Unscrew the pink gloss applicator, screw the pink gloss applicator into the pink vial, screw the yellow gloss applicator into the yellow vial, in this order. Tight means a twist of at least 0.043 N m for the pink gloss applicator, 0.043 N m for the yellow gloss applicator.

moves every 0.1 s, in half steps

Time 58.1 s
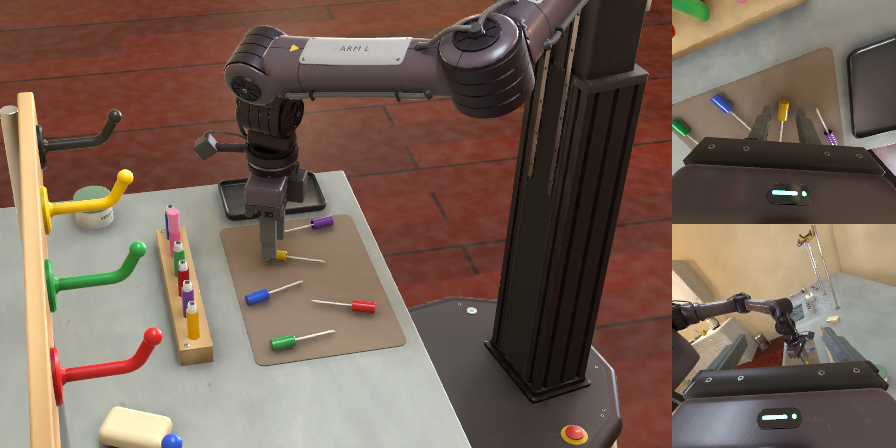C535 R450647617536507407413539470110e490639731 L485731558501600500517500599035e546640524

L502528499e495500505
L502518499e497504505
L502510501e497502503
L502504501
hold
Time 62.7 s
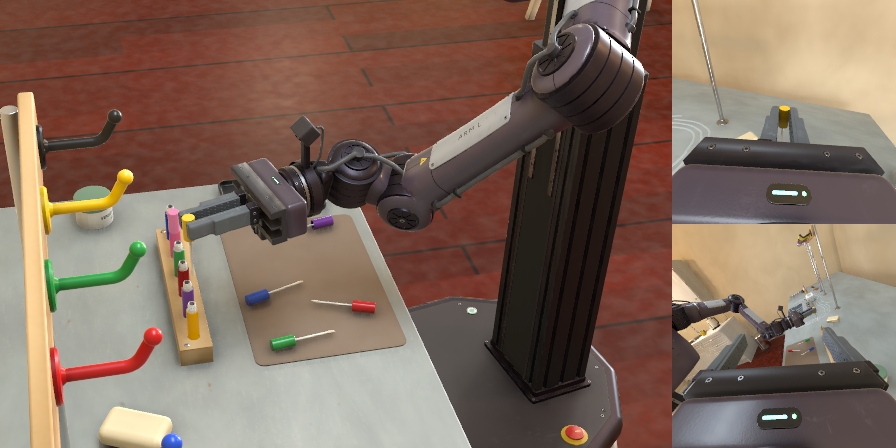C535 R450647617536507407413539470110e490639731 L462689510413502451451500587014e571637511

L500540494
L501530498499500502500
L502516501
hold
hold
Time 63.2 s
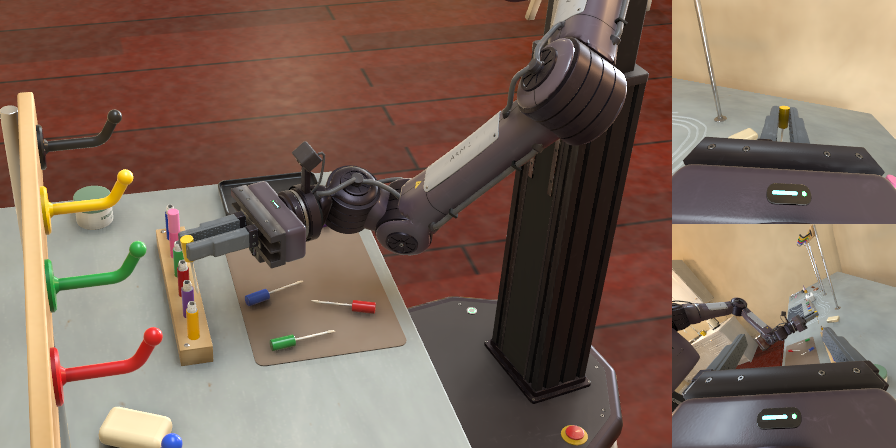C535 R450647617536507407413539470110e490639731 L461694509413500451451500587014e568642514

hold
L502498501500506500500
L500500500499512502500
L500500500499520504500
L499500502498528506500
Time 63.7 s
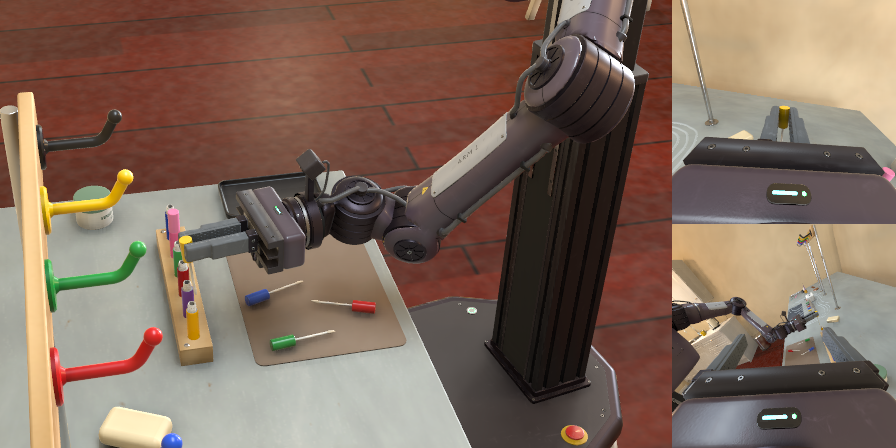C535 R450647617536507407413539470110e490639731 L461695509408498462462499592014e570641513

L501500502498530506500
L501502502498530506500
L501502502498532506500
L502500501497530505500
L502500501497522503500
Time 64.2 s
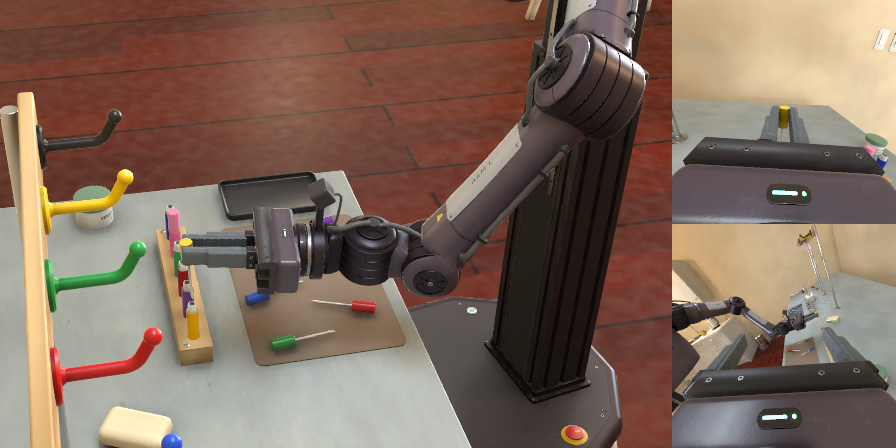C535 R450647617536507407413539470110e490639731 L461695510401493489489500599014e572640512

L501500502499516504500
hold
hold
L502496501500500500500
hold
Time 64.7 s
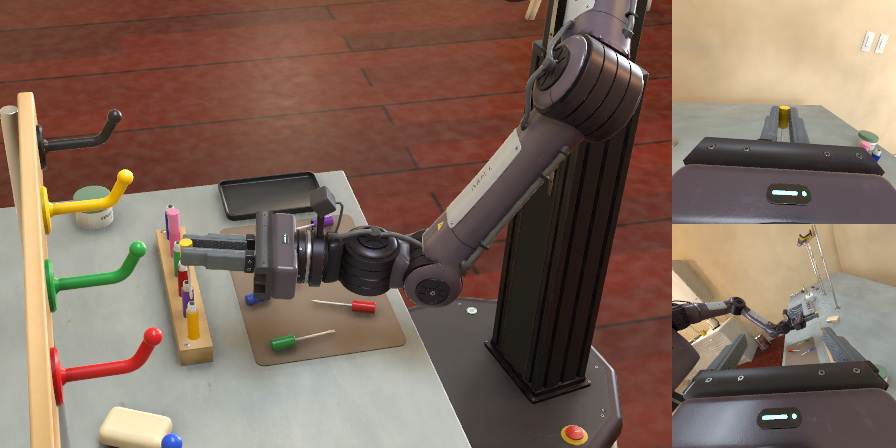C535 R450647617536507407413539470110e490639731 L461695510401492495495500600014e572640512

L502498501
L501502502
L501506502
L502510501
L502516501
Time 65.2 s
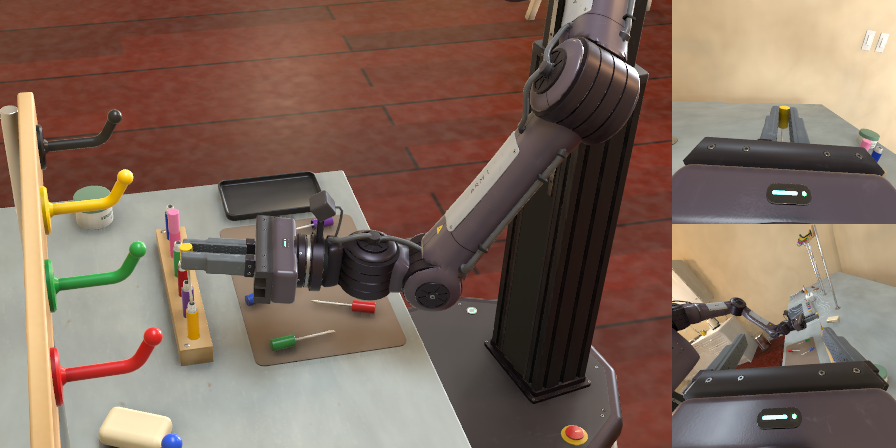C535 R450647617536507407413539470110e490639731 L461698510401492495495500600014e571641513

L503530503
L506542502e477536523
L506550502
L502550501
L502538501
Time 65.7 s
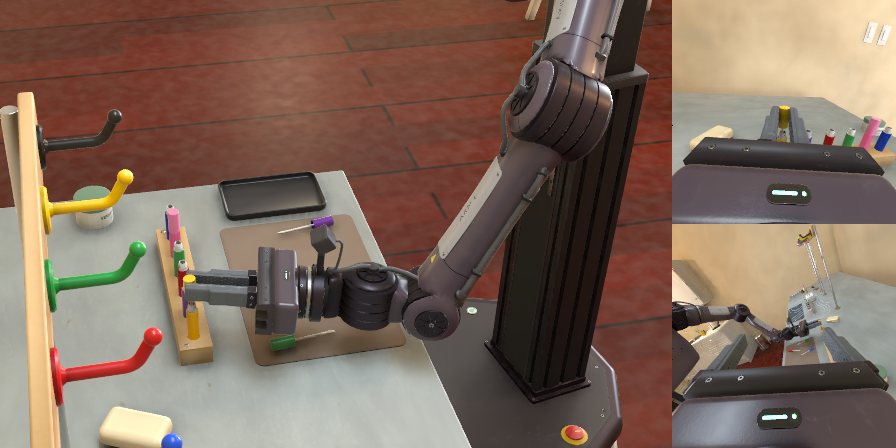C535 R450647617536507407413539470110e490639731 L461710510401491495495500600014e567651519

L503524503
L503514503
L502510501
L502504501
hold
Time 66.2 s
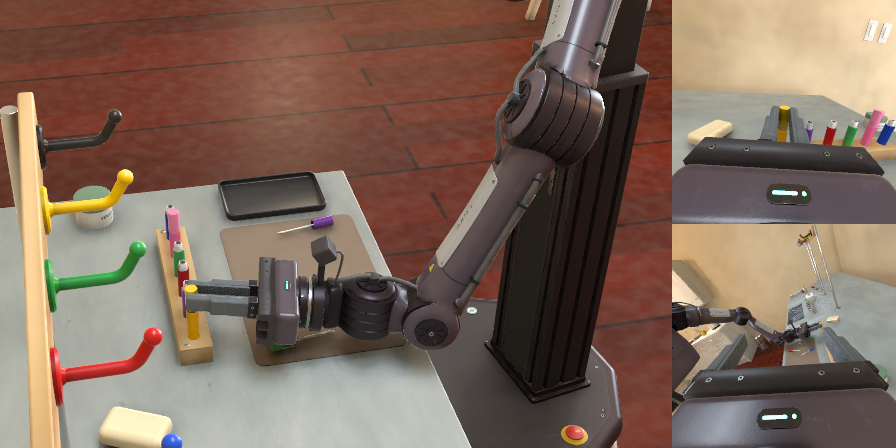C535 R450647617536507407413539470110e490639731 L461713510401491494494500600014e566655522

hold
hold
L502502501500500500514
hold
L502502501501500498500
hold
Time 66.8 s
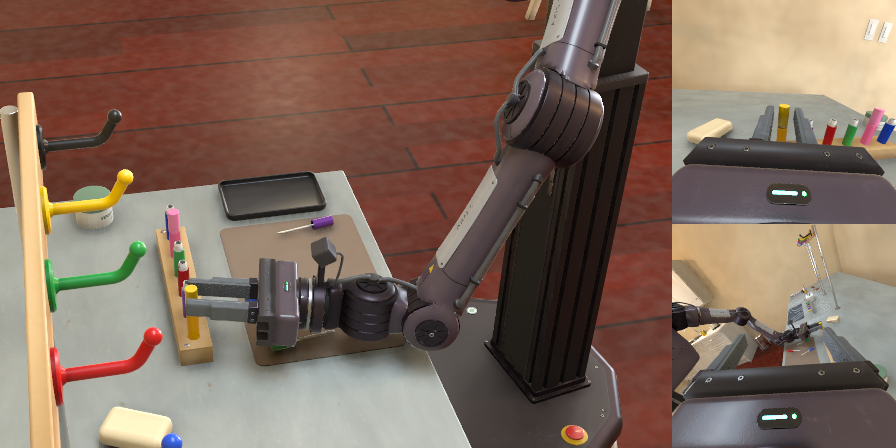C535 R450647617536507407413539470110e490639731 L461713510401491494494500600028e566655522

hold
hold
L500496500501500490500
L501498498501500473500
L501498498502500455500
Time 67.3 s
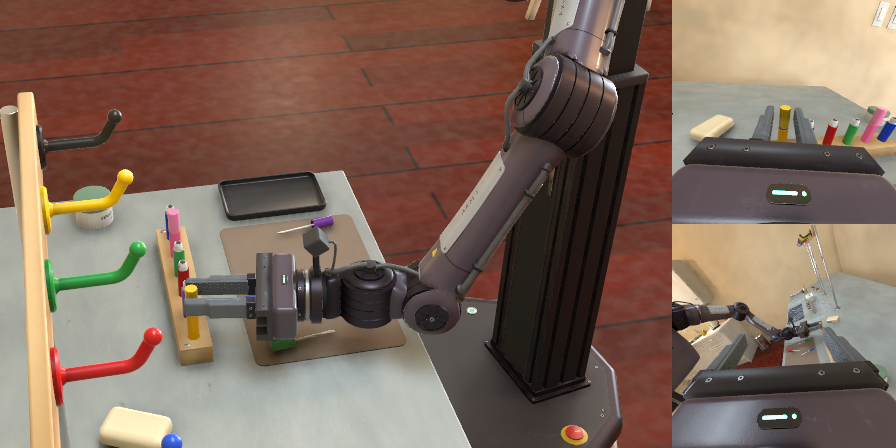C535 R450647617536507407413539470110e490639731 L461714510400506494494500600028e567649517

L500500500504500439500e541388440
L501500502506500431500
L503502505506500429500
L505504505505500427500
L505506503507494427500
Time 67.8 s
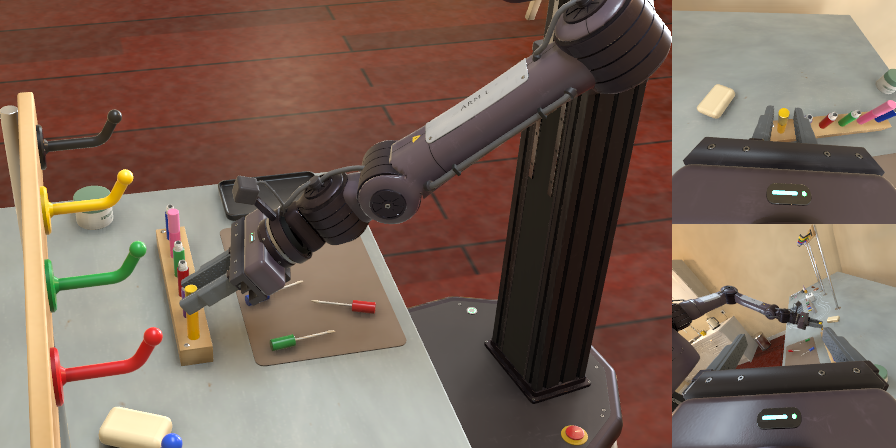C535 R450647617536507407413539470110e490640731 L461714510423564495493499600028e574622507

L504506499511476428500
Re495500495 L505504497513458429500e390464533
L507502498518444434500
L506502500522434442500
L508504502526426451500
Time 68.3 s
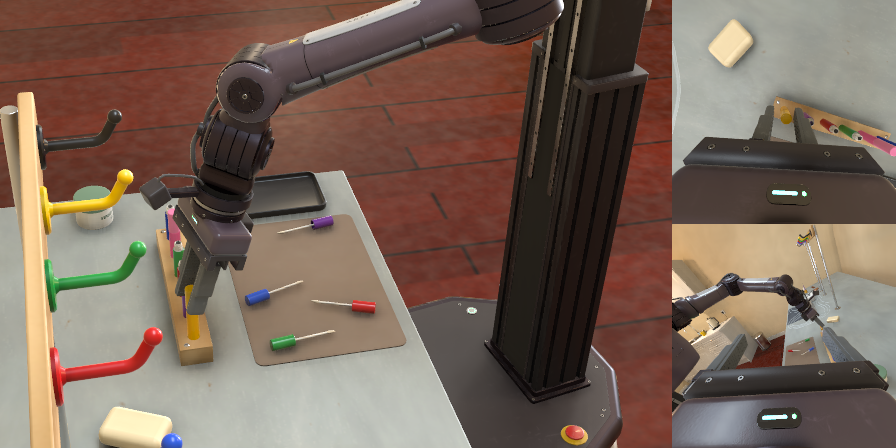C535 R450647617536507407413539470110e490639731 L462715509472595487454499589028e549615516

L507504506527422462500e389522584
L506504508526418474500
L505500505521414485500
L505500503512412493500
L505500503505410497500
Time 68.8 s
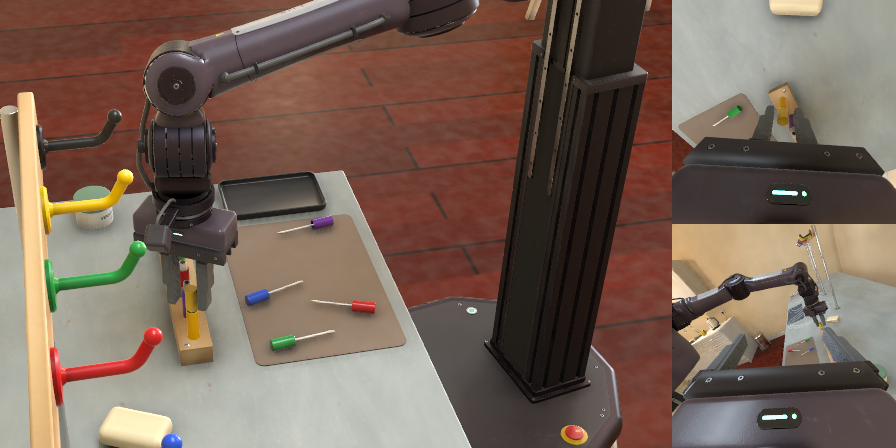C535 R450647617536507407413539470110e490639731 L462715510500600500402500520028e530621533

L507500504502408501500
L506500502500408500500
L506500500500410500500
L505500503500410500500e493504512
L508500502498408499500
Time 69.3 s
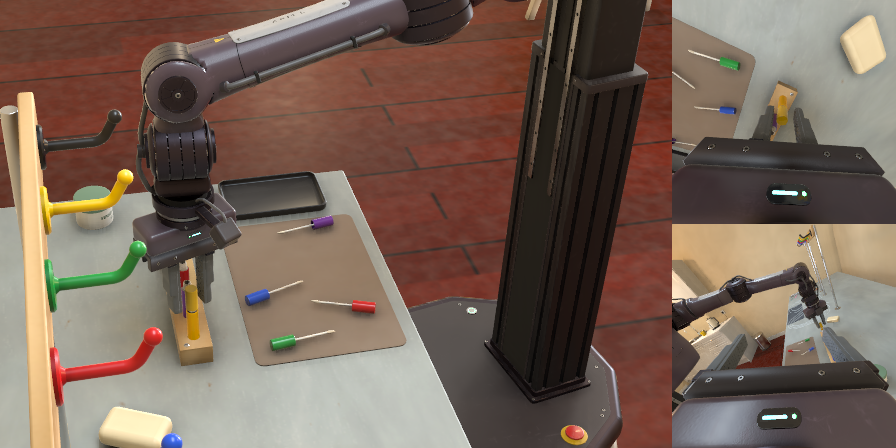C535 R450647617536507407413539470110e490639731 L462716510500600500417500445028e529625534

L506496502498408499500e491500512
L508498502500408500500
L506496502500410500500
L508498502500408500500e493500511
L508500502500412500500e497496503
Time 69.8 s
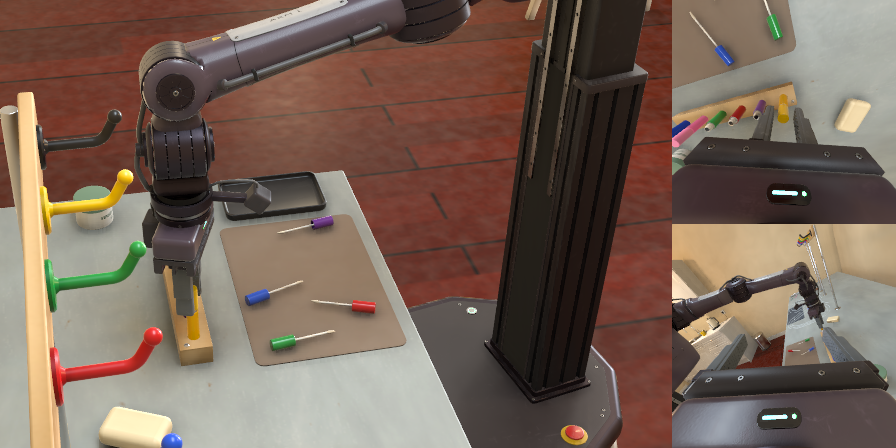C535 R450647617536507407413539470110e490639731 L462716510501600500497500400028e528625535

L508498502499430502500e497504503
L508496502499450502500e496510507
L510498501502472501500e493506511
L508502502e491504512
hold
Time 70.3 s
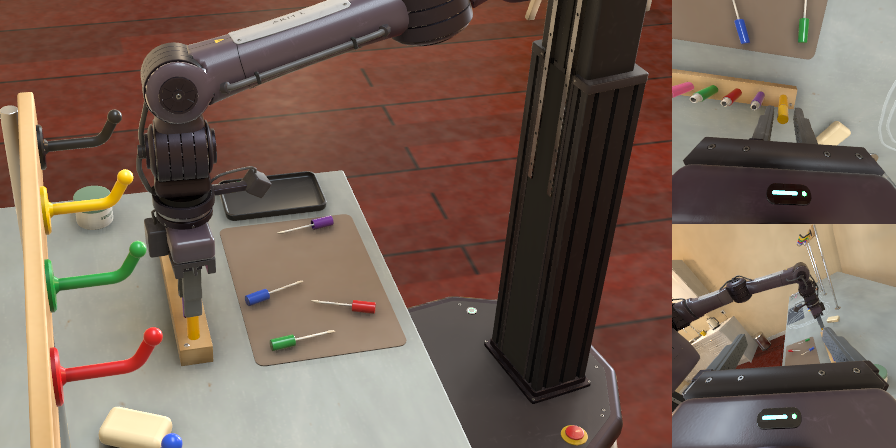C535 R450647617536507407413539470110e490640731 L462716510500600500529500404028e529625535

hold
hold
hold
L510496503
L511496505
hold
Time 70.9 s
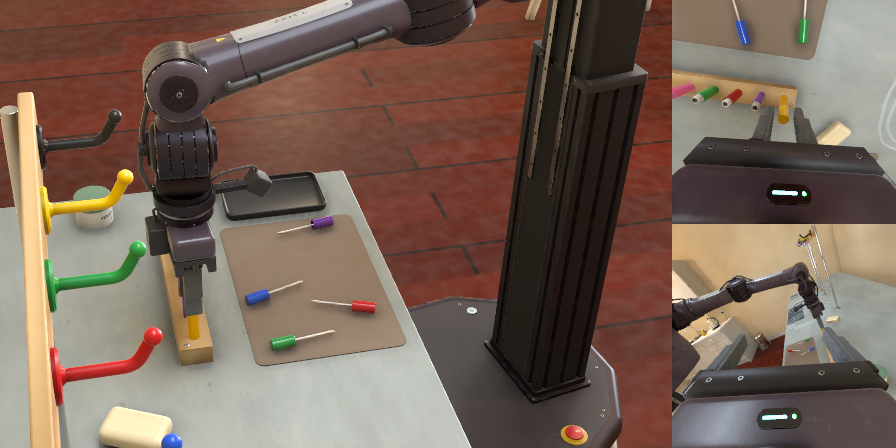C535 R450647617536507407413539470110e490640731 L463716510500600500529500404028e530624533

hold
hold
L506498502500500500492
hold
L506498502500500500492
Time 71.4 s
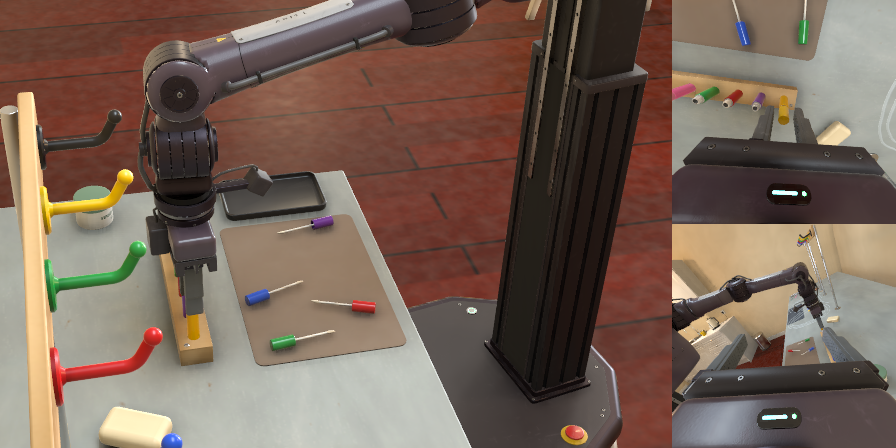C535 R450647617536507407413539470110e490640731 L463716510500600500529500404028e530624533

hold
hold
L506498502500500500492
hold
L508498502500500500492
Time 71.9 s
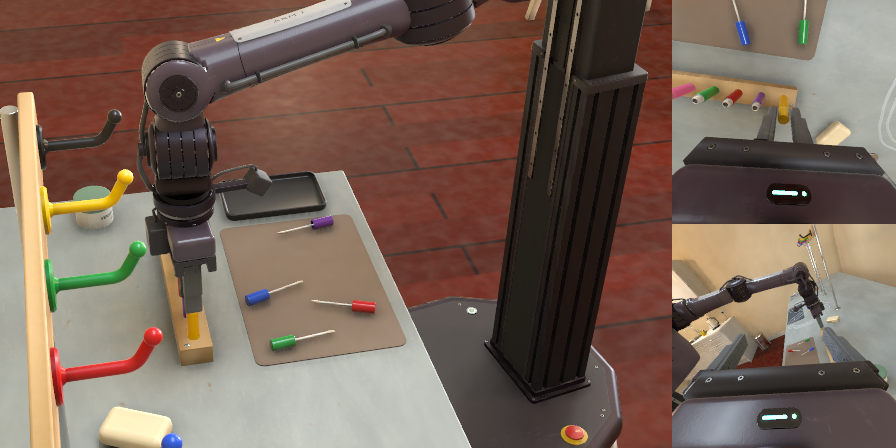C535 R450647617536507407413539470110e490640731 L463716510500600500529500404020e529624534

hold
hold
L506498502499500502494
hold
L506498502500500500494
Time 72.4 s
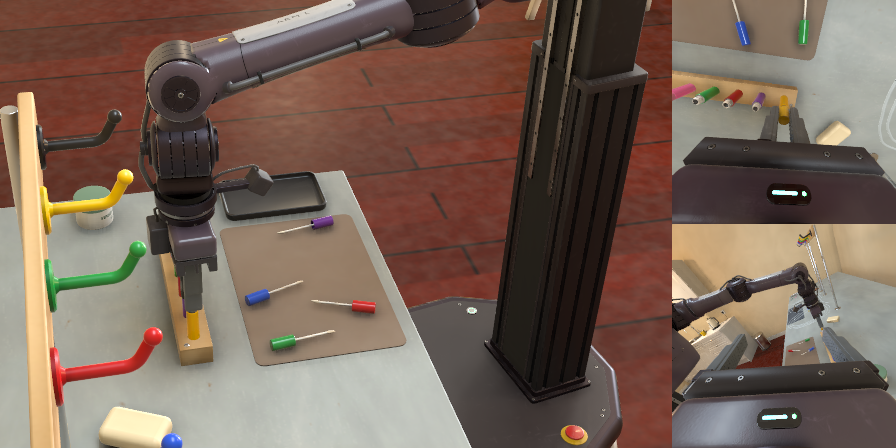C535 R450647617536507407413539470110e490640731 L463716510500600500529500404015e530624532

hold
hold
hold
L506500502
L506502502
L506504502500508500500
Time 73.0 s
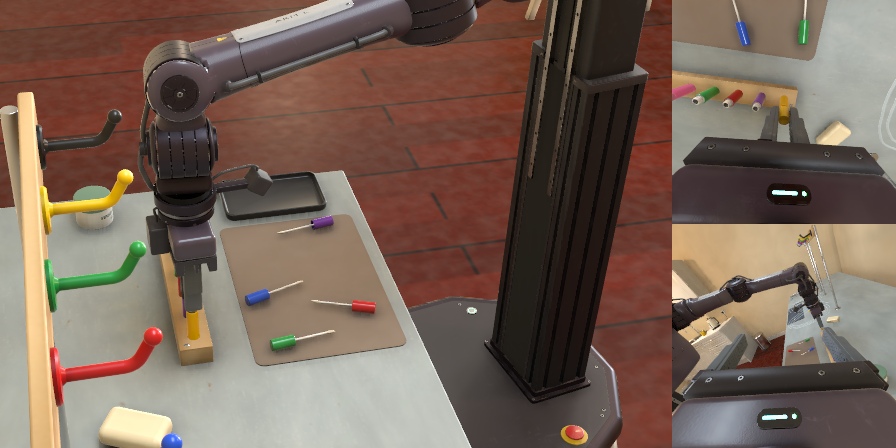C535 R450647617536507407413539470110e490639731 L463716510500600500529500404014e530624533

L506504502500528500500
L506504502500554500500
L506504502500580500500
L506504502500598500500
L506504502500604500500
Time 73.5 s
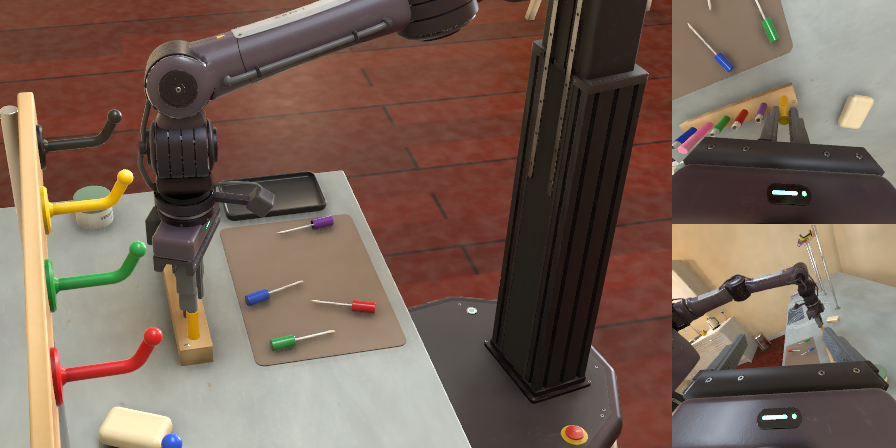C535 R450647617536507407413539470110e490640731 L463716510500600500472500404014e530623533

L506504502500606500500
L506504502500606500500
L505504503500606500500e494482507
L505504503500606500500
L505504503500606500500e494496507
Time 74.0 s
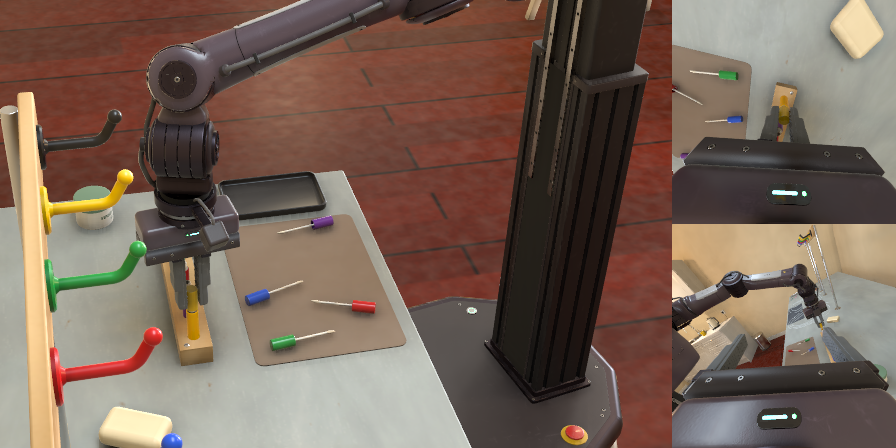C535 R450647617536507407413539470110e490639731 L463716510500600500404500471014e530617532

L505504503500606500500
L505504503500606500500e494508507
L505504503500606500500e494514507
L505504503500606500500e494512507
L505504503500606500500
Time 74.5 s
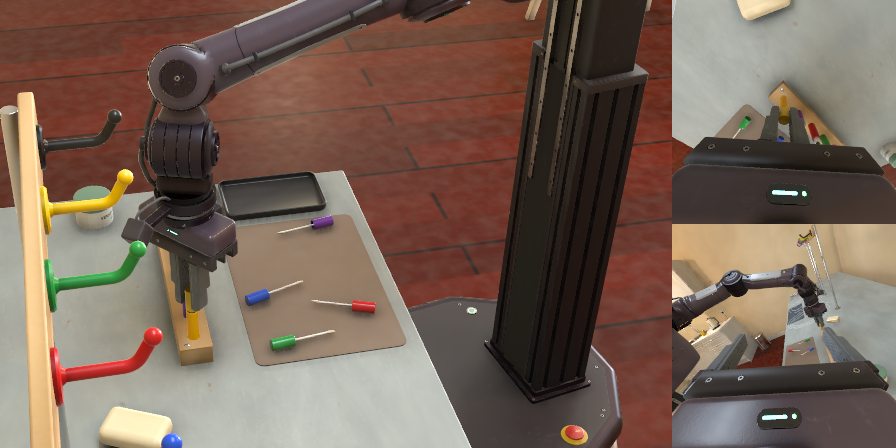C535 R450647617536507407413539470110e490640731 L463716510500600500424500565014e530617532

L506504502500606500500e494508507
L506504502500606500500
L506504502500606500500e494510507
L505504503500606500500e494514509
L505504503501606498500e493512512
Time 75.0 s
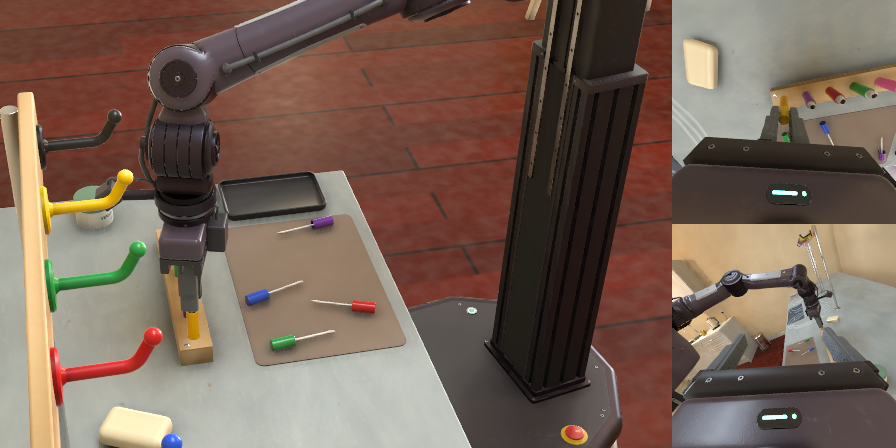C535 R450647617536507407413539470110e490639731 L463716510500600500504500600014e530617532

L505504503501606498500e493510512
L506504502500598500500e494510507
L506504502502576501500
L506504502500550500500
L506504502500526500500
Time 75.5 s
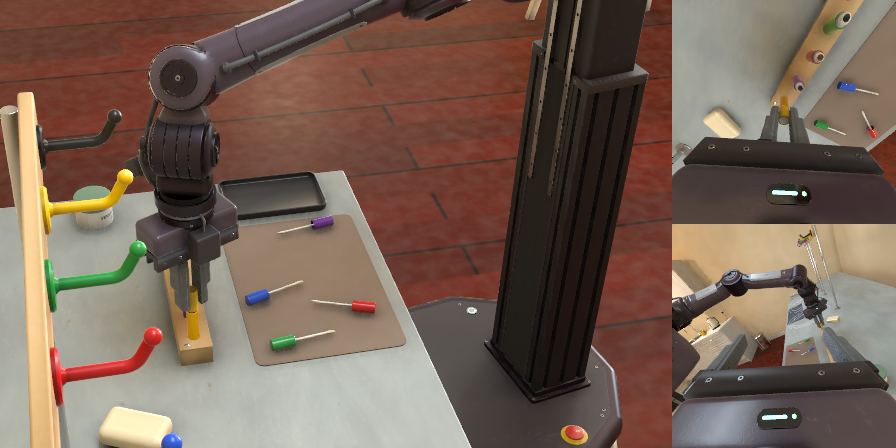C535 R450647617536507407413539470110e490640731 L463716510500600500579500561014e530616532

hold
hold
L506504502500500500514
hold
hold
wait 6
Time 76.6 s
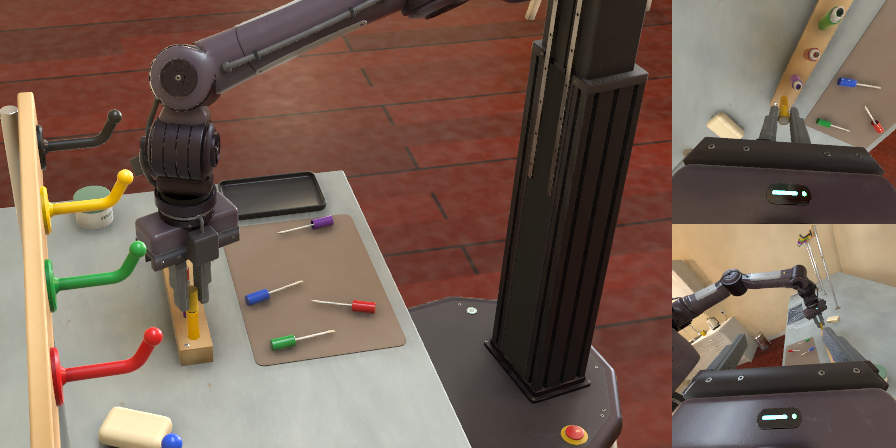C535 R450647617536507407413539470110e490640731 L463716510500600500581500558024e530616532

hold
L506498502500498500500
L506496502500482500500
L504498501500460500500
L504500501500434500500
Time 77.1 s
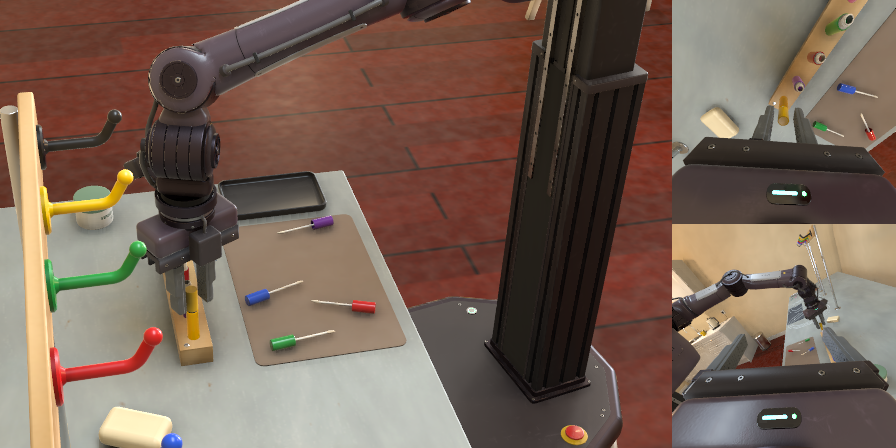C535 R450647617536507407413539470110e490640731 L463716510500600500572500570028e530617532

L504498501500410500500
L506498502500398500500
L506498502500396500500
L508498502500396500500
L506498502500396500500
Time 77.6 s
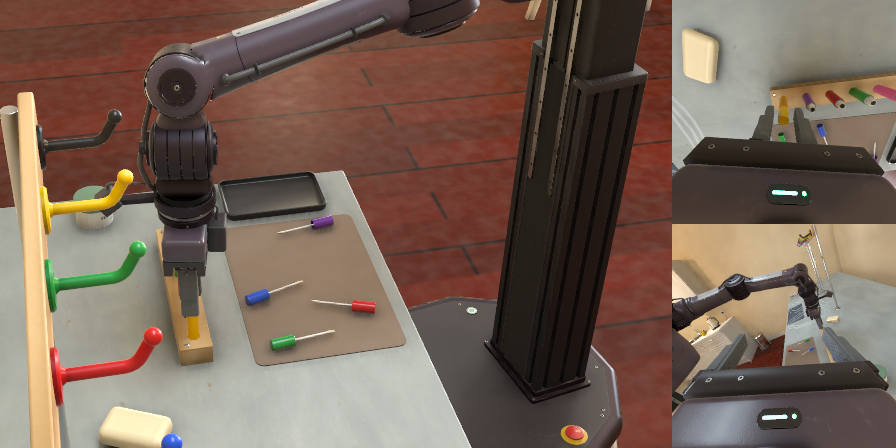C535 R450647617536507407413539470110e490640731 L463716510500600500486500599028e530622532

L506498500500396500500
L506498502500396500500
L506498502500396500500e493506512
L505498503500396500500
L505496503500396500500
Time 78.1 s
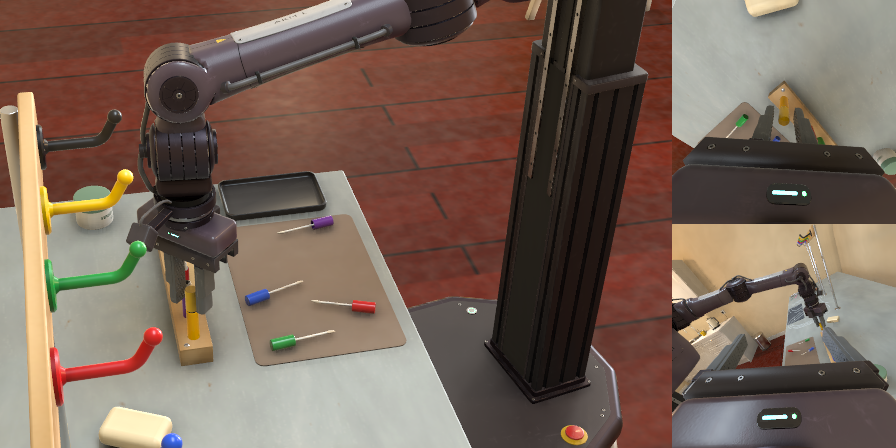C535 R450647617536507407413539470110e490639731 L463716510500600500409500542028e530625533

L508498502500396500500e494504509
L508498502500396500500e494498507
L506496502498396499500e493502512
L506498502500396500500
L506500502500396500500
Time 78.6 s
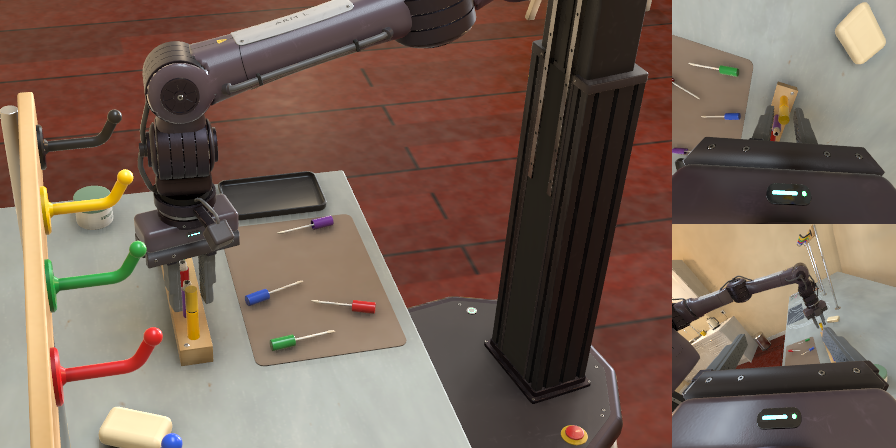C535 R450647617536507407413539470110e490639731 L463716510500600500415500447028e530625534

L508500502500396500500
L507498504500396500500
L508498502500396500500
L507498504500398500500
L507498504500414500500
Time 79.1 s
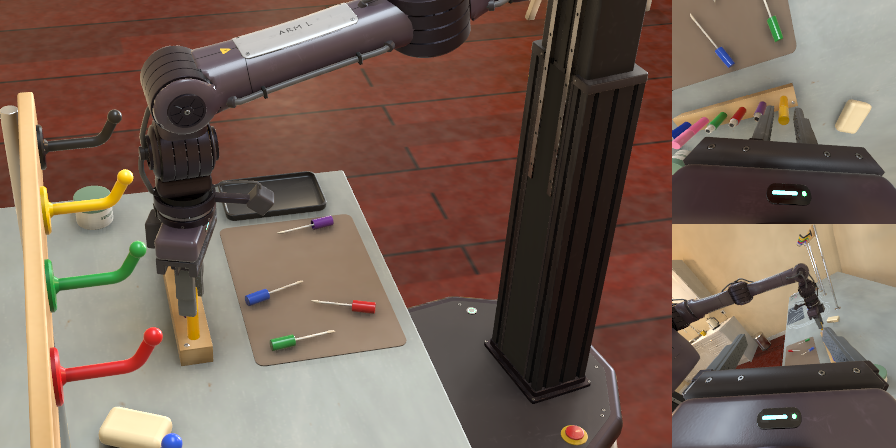C535 R450647617536507407413539470110e490639731 L463716510500600500489500401028e530628535

L508498502500438500500
L506498502500466500500
L506498502500488500500
hold
L507496504499500502491
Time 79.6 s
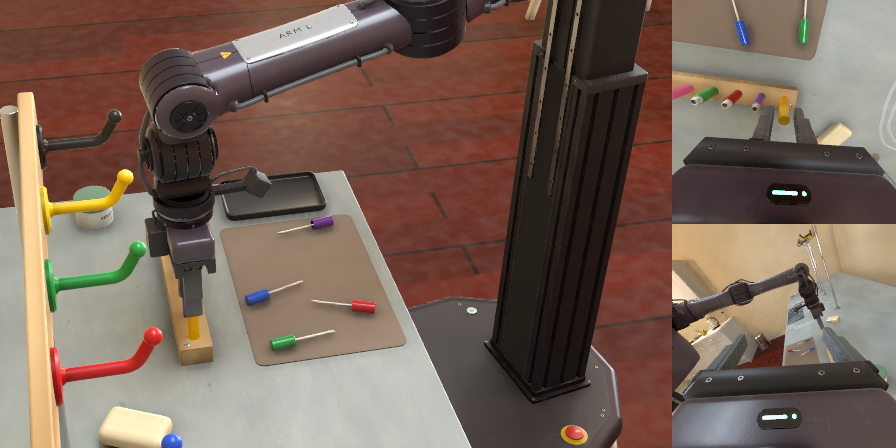C535 R450647617536507407413539470110e490639731 L463716510501600500529500404028e529629536

hold
hold
hold
L506498502500500500492
L506498502500500500492
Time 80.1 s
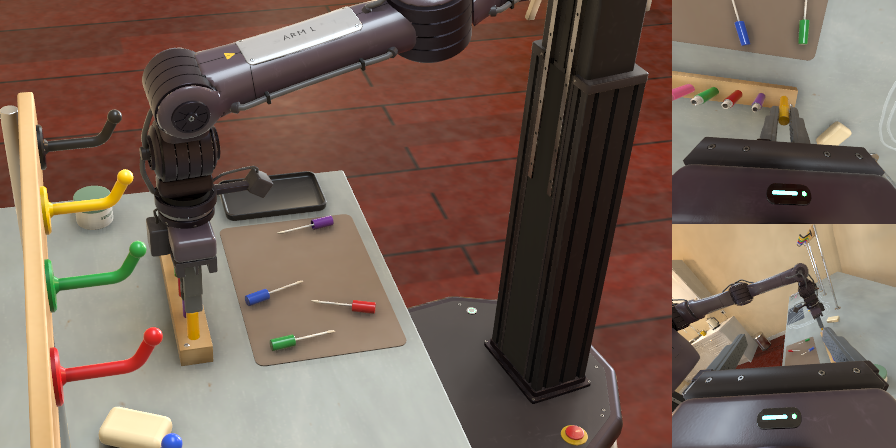C535 R450647617536507407413539470110e490639731 L463716510500600500529500404015e530629534

L506498502500500500493
hold
L506498502500502500494
L506498502500518500500
L506498502500540500500
